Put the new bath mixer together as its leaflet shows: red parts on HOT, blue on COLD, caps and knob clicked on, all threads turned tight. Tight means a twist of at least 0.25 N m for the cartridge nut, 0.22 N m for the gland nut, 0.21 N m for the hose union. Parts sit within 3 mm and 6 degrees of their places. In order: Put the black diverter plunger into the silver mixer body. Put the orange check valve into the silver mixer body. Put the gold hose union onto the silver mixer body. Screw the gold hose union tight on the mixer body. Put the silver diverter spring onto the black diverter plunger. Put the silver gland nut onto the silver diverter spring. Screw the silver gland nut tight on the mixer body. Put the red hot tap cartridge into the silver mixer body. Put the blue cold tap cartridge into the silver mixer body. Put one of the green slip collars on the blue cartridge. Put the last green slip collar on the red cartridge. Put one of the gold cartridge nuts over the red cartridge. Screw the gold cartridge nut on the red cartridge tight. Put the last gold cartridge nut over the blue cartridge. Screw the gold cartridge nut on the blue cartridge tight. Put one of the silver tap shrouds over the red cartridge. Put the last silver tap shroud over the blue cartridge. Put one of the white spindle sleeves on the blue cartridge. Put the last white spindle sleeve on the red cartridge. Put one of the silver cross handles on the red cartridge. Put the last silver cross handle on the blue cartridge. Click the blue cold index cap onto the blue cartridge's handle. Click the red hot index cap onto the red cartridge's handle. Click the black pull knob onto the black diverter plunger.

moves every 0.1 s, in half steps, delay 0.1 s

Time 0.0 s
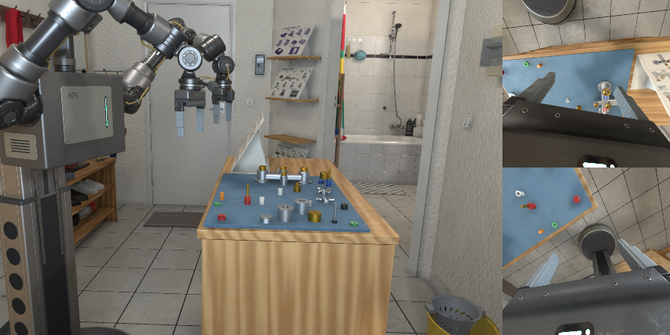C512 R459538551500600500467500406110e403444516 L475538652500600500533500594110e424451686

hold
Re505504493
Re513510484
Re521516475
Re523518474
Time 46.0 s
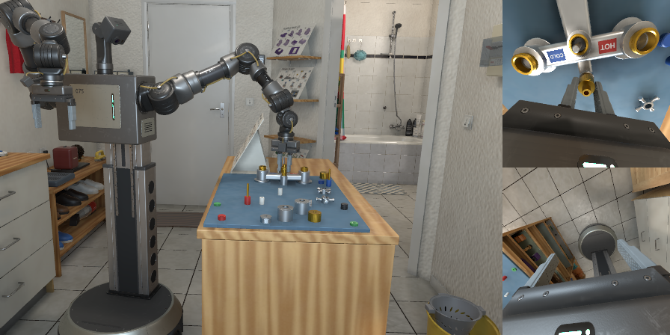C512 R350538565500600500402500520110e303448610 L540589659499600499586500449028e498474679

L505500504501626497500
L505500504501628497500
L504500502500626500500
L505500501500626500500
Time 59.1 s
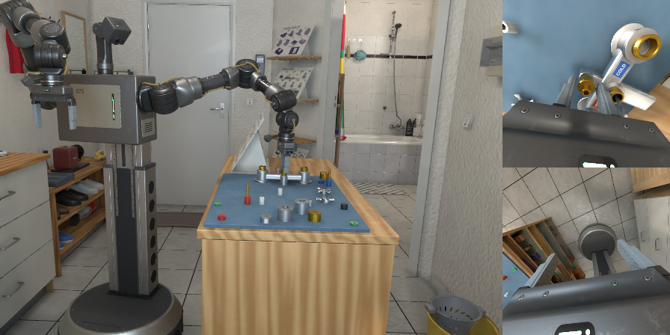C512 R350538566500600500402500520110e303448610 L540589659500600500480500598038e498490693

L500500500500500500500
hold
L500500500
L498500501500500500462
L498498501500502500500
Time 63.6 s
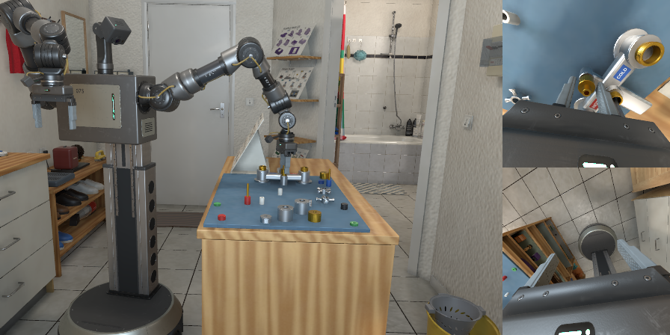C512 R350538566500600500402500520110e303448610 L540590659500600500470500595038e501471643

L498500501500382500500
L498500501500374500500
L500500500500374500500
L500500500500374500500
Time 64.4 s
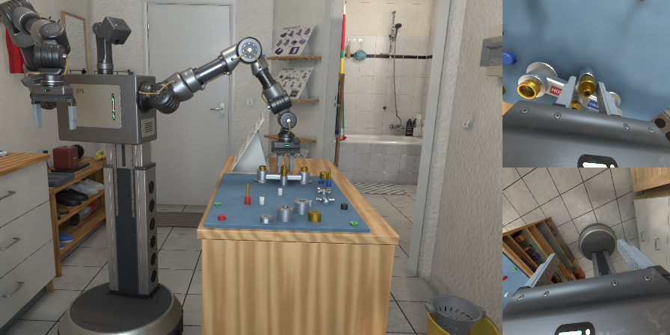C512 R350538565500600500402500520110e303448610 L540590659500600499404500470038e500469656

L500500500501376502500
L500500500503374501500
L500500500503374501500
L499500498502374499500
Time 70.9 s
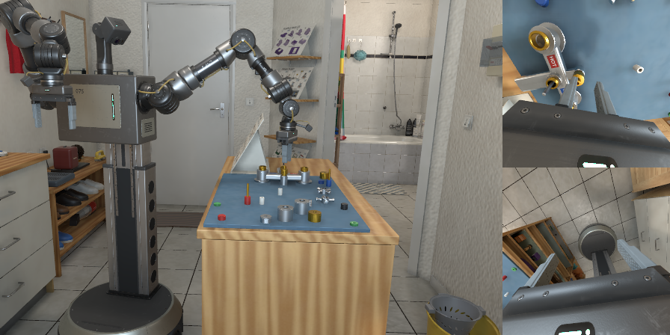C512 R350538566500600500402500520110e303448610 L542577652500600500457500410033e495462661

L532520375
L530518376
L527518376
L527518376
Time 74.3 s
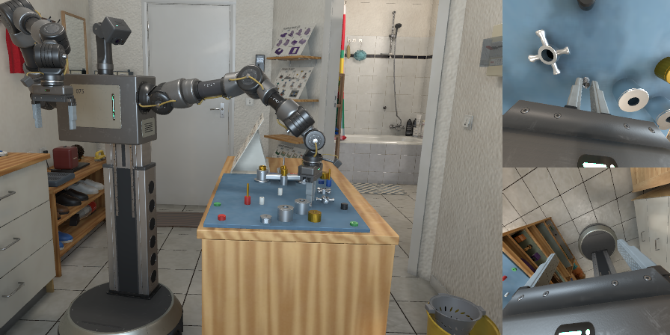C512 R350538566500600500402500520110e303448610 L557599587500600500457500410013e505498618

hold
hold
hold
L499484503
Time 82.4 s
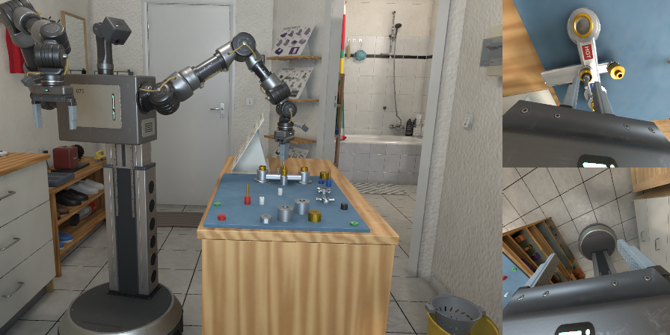C512 R350538566500600500402500520110e303448610 L540578675500600500457500410033e493464675

L485464411
L483492394
L481512384
L480518382498498501500
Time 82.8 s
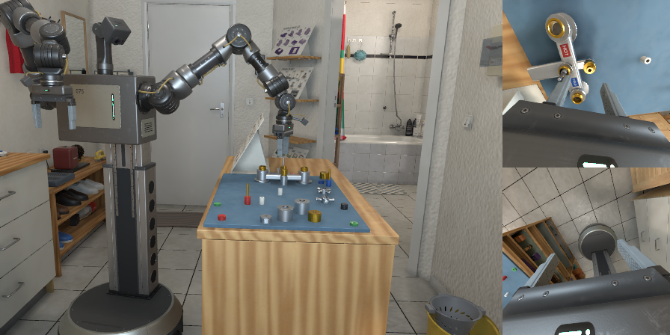C512 R350538566500600500402500520110e303448610 L538572662500600500458500409056e490457668

L480516382
L480514382
L478514383500498500500
L480516382
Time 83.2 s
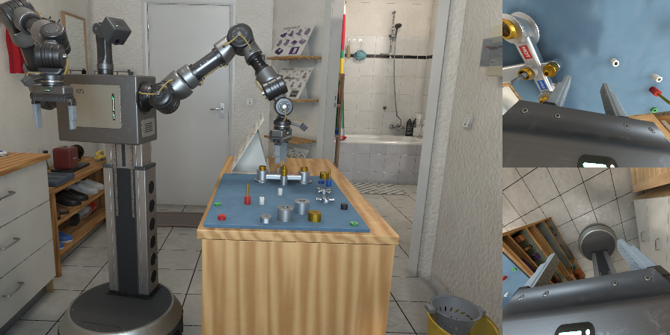C512 R350538566500600500402500520110e303448610 L534575636500600500459500409056e492458658

L480516382500498500500
L481516384
L480514382499498498500
L480516382
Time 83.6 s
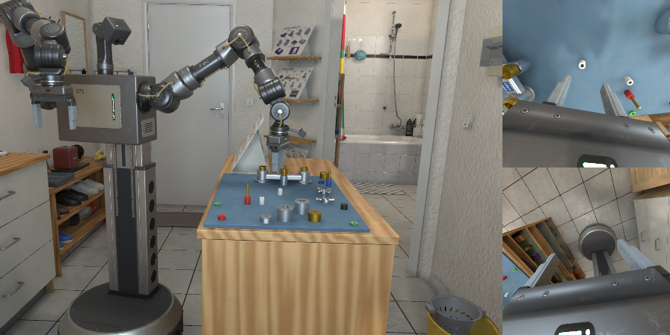C512 R350538566500600500402500520110e303448610 L530578614500600500460500408056e495462646

L480514382498498501500
L480516382498498501500
L480514382
L479516385500498500500
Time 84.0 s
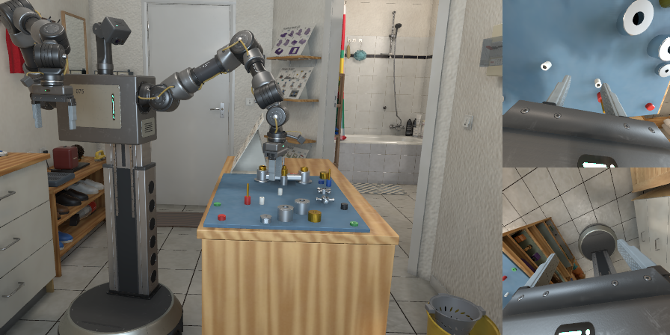C512 R350538566500600500402500520110e303448610 L526581592500600500461500408056e498468634

L479514385500498500500
L478516383
L480514382499498498500
L482514381e473536402
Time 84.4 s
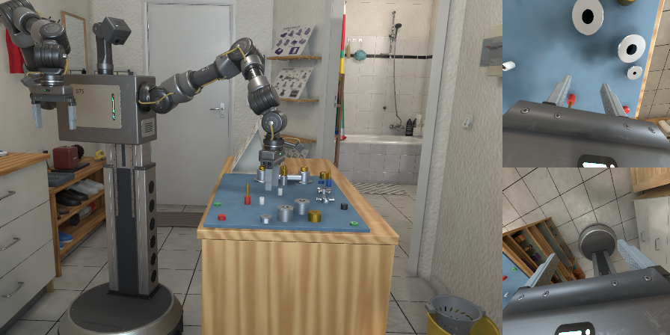C512 R350538566500600500402500520110e303448610 L523584573500600500462500407056e498476619

L482514390e466532406
L482514397498498501500e462532411
L485520418
L488528440
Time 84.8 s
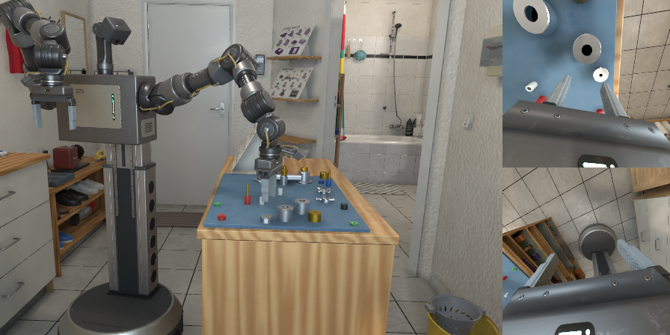C512 R350538565500600500402500520110e303448610 L519587550500600501464500407056e492483601

L494528466
L498520485
L500510496
hold
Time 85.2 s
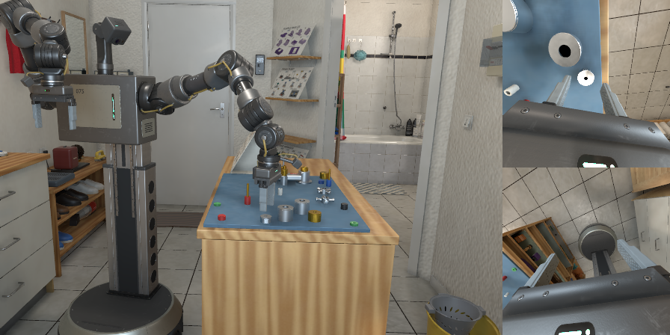C512 R350538565500600500402500520110e303448610 L518592544500600500464500407056e489488593

hold
hold
hold
L498510501
L497520502
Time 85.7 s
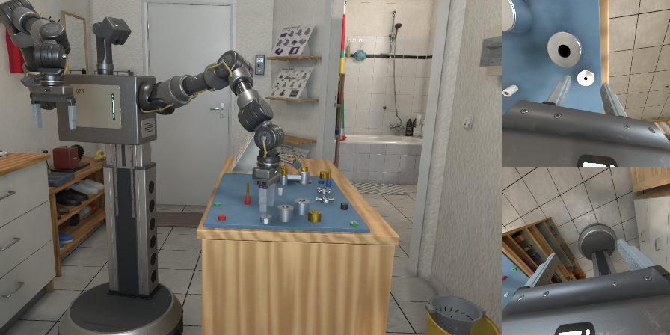C512 R350538565500600500402500520110e303448610 L518592544500600500464500407056e489489593

L497532502
L498538501
L500536500
L498530501
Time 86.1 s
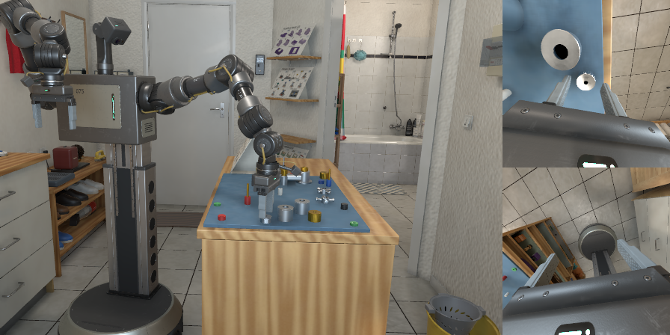C512 R350538566500600500402500520110e303448610 L517598544500600500464500407056e489492592

L498518501
L500510500
L500504500
hold
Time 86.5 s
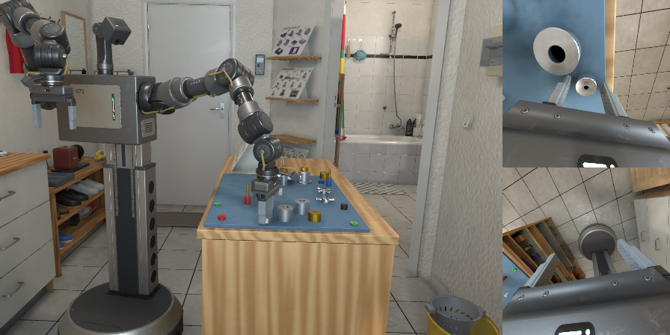C512 R350538566500600500402500520110e303448610 L517602544500600500464500407056e490495591

hold
L500498500500500500460
L500498500500500500460
L500498500500500500460
L500500500500500500460
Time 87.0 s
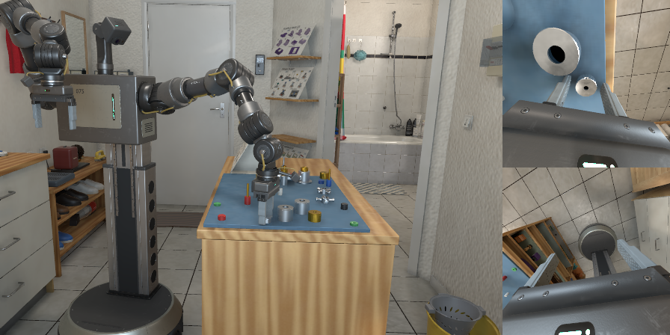C512 R350538566500600500402500520110e303448610 L517602544500600500464500407049e490495591

L500500500500500500465
hold
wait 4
L498486501
L498470501
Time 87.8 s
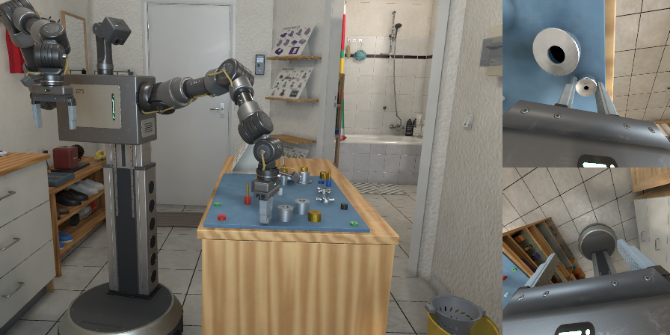C512 R350538566500600500402500520110e303448610 L517602544499600500464500407034e490495591

L500448500
L498434501
L498434501
L498448501
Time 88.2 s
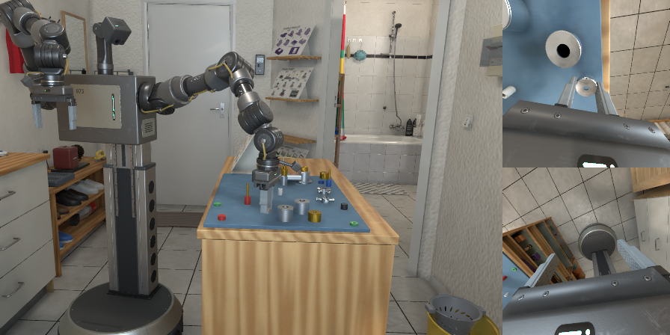C512 R350538565500600500402500520110e303448610 L517593544499600500464499407034e489490593

L501472502
L500488500
hold
hold
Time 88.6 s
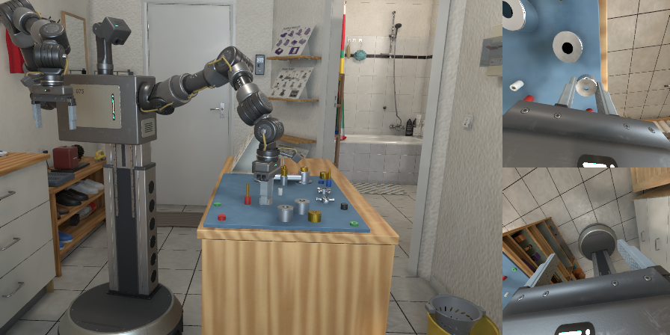C512 R350538566500600500402500520110e303448610 L517588544499600500464500407034e489485595

hold
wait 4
L498498501 B500500505
B500500519
L499498503 B500500538
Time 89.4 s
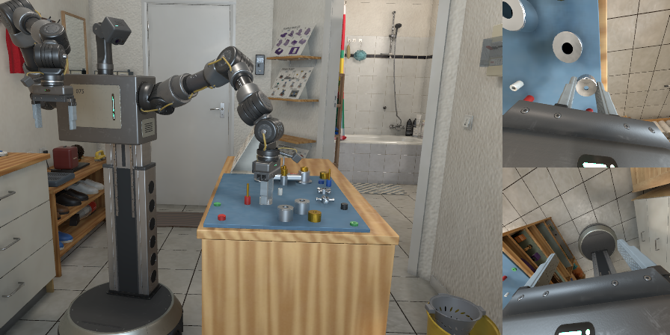C512 R350538565500600500402500519110e303448610 L517587544500600500464500407034e489485595

R504500503 L505500504 B500500554
L505502506 B500500561
R506498504 L504502505 B500500558
B500500548
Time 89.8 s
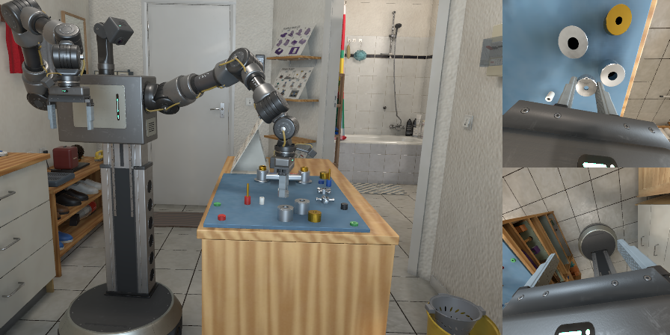C512 R366538566500600500400500506110e313448604 L534587567499600500477500403034e499485614

B500500531
R493500498 L494494496
R493500496 L494496494
hold
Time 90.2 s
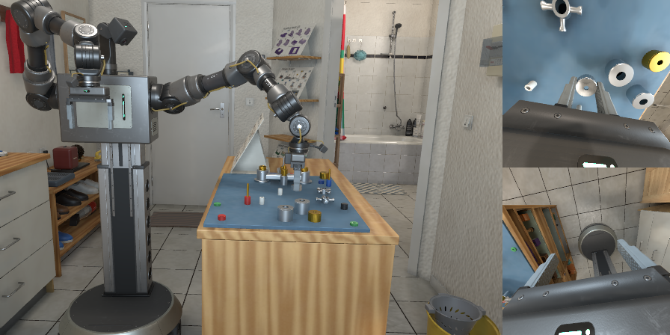C512 R378538568500600500400500496110e321448600 L545588586499600499486499401034e505485628

hold
R501500502
hold
hold
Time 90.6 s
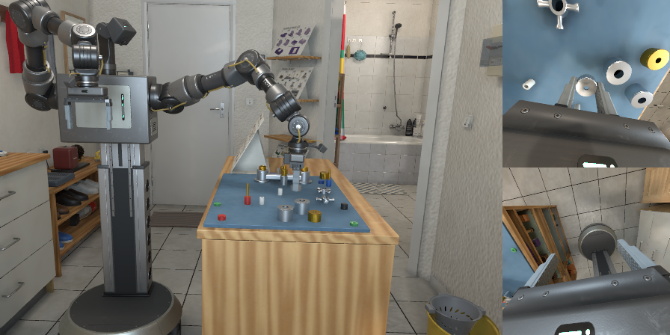C512 R377538567500600500400500496110e321448600 L544587584500600500486500401034e505485627

hold
L498496513500496500500
L497492532500490500500
L497486557500482500500
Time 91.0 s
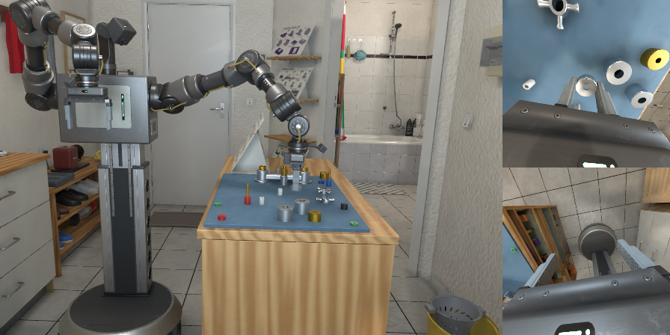C512 R376538567500600500400500497110e321448600 L544587585500600500487500401034e505485628

L496480576500478500500
L496476597500470500500
L494474611500466500500
L492472619502464501500
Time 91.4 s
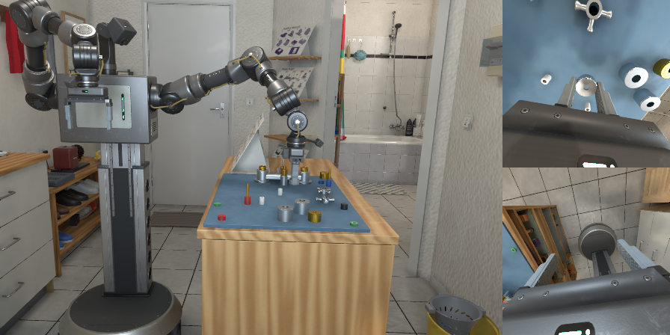C512 R377538567500600500400500496110e321448600 L543585595500600499498499400034e508481642

L491472622502462501500e496466606
L492472624502462501500e486460598
L492472626502462499500e479458596
L492470624500462500500e473458592
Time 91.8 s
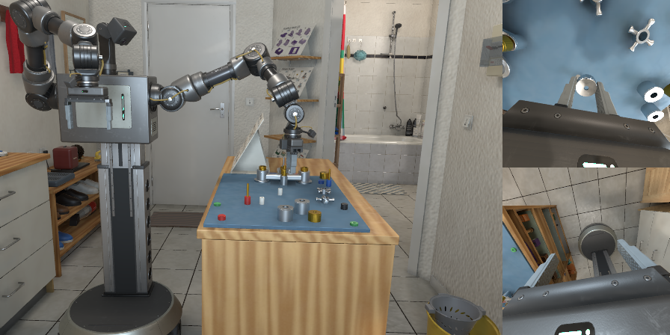C512 R377538567500600500400500496110e321448600 L542579620500600499525500403034e508475663

L494470625500462500500
L494470625501462502500
L494470625502462501500
L493470621502462501500
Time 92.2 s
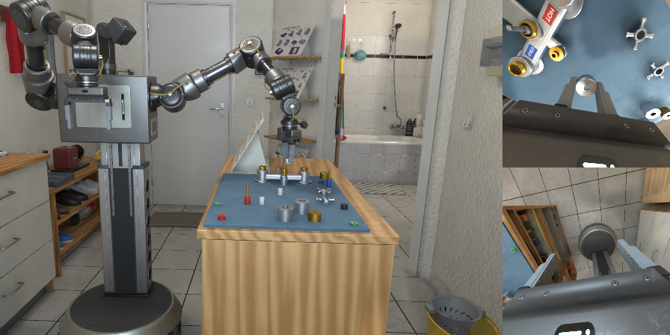C512 R377538567500600500400500497110e321448600 L541574644500600499548499412034e503468680

L492472619502462499500
L493478609500466500500
L495488594500472500500
L496506564500482500500
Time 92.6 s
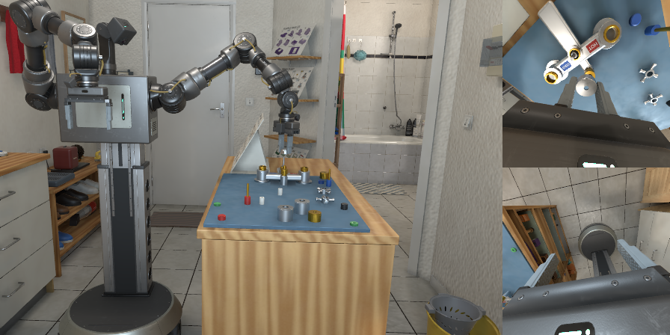C512 R377538567500600500400500496110e321448600 L540569666500600499568500426034e495463694

L498520536502488499500
L498522515
L501514504
L500506500
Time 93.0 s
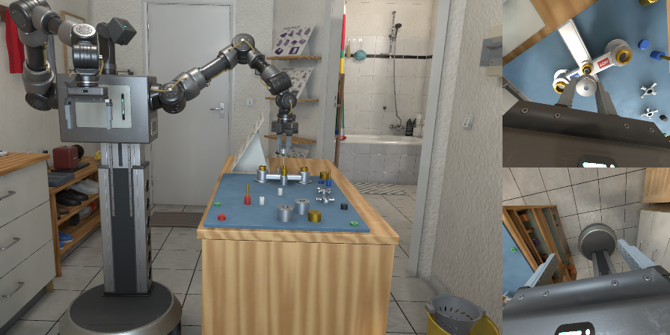C512 R377538567500600500400500496110e321448600 L540572675500600500574500433034e494464700

hold
L498500501
hold
hold
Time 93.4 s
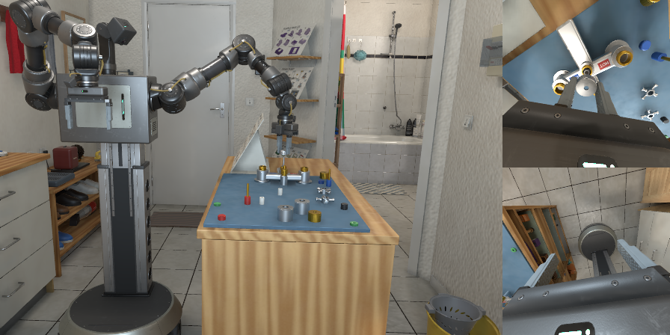C512 R376538567500600500400500496110e321448600 L540573675500600500574500433034e494464699

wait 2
L501500502
L502504501
L502508501
L502512499
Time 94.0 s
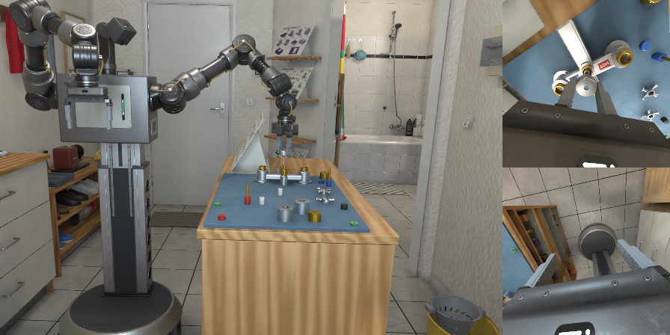C512 R376538567500600500400500496110e321448600 L540573675500600500574500433034e494465700

L500512500
L498512501
L498512501
L498512501
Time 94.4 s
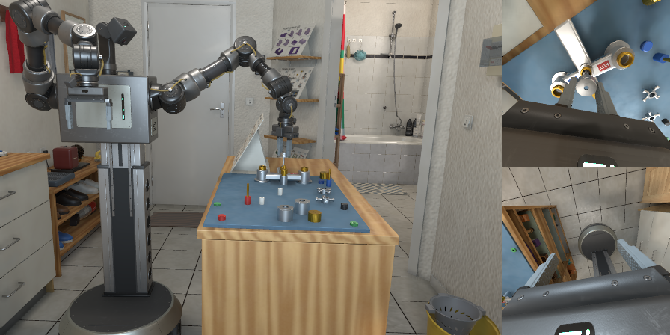C512 R377538567500600500400500496110e321448600 L540575675500600500574500433034e496466699

L498512501
L500512500
L500512500
L500512500
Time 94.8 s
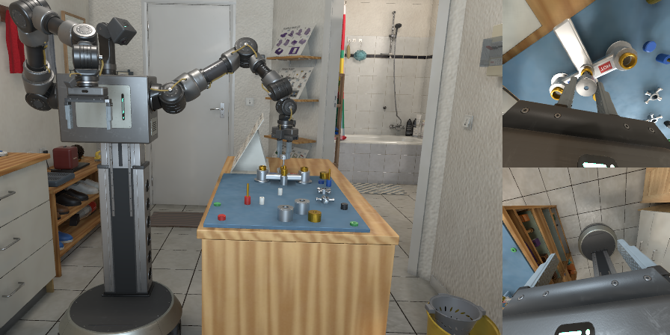C512 R377538567500600500400500496110e321448600 L540578675500600500574500433034e497468699

L498512501
L498512501
L498512501
L499512498
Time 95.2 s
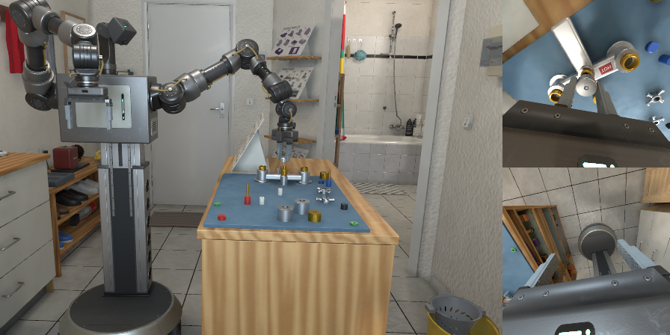C512 R377538567500600500400500496110e321448600 L540580675500600500574500433034e498469699

L499512498
L500512500
L498512501
L498512501
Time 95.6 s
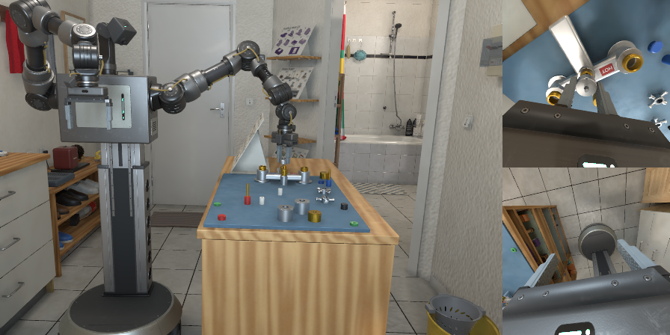C512 R377538567500600500400500496110e321448600 L540583675500600500574500433034e499471699

L498512501
L500512500
L500512500
L500510500
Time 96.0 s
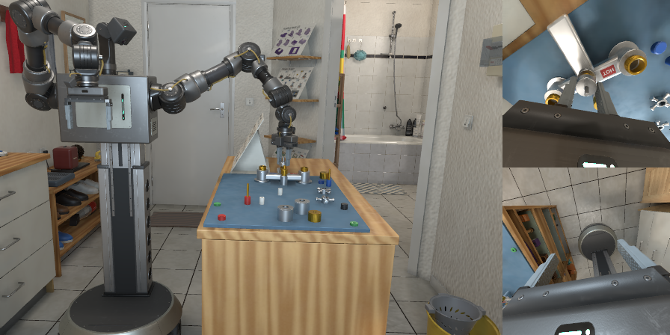C512 R377538567500600500400500496110e321448600 L540586675500600500574500433034e500472699

hold
L498498501
hold
hold
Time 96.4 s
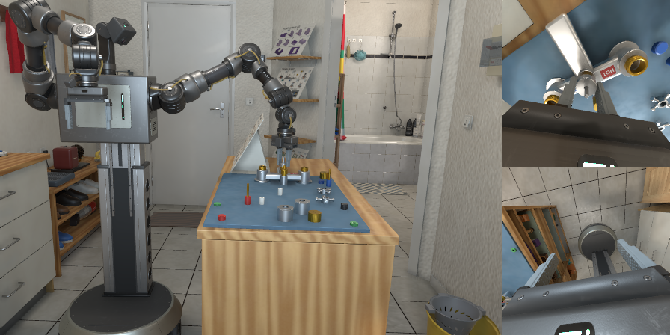C512 R376538567500600500400500496110e321448600 L540586675500600500574500433034e500473699

hold
hold
hold
L498498501500502500500
L498498501500512500500
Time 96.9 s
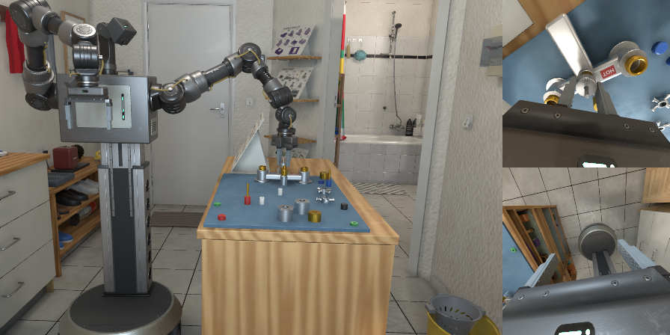C512 R377538567500600500400500496110e321448600 L540586675500600500574500433034e500473699

L498498501500550500500
L498498501500592500500
L498500501500620500500
L498500501500626500500
